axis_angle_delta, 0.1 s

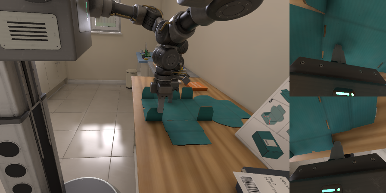R 397 -28 71, 1 4 -100, -10 -99 -4, 0. L 516 173 15, 0 0 -100, -10 -99 0, 0. Base. Camera 211 -578 366, 20 90 -39, 98 -19 5

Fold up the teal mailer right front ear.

right position: 0.4 2.0 -0.8; rotation: 0.99 -0.13 0.00 6.4
left position: 0.1 -0.1 -0.8; rotation: -1.00 0.04 -0.09 0.2; gripper: 0.0
base: 0.0 0.0 0.0
